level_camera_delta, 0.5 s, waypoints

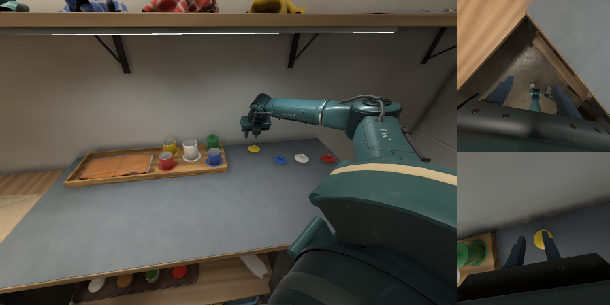R 99 397 683, -5 84 54, 99 -1 10, 34. L -437 346 41, -9 99 10, 74 0 67, 80. Base. Head -42 36. Camera 485, 0 59 81, 100 0 0

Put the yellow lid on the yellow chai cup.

R513534502500501500500 L500500500 B500500500
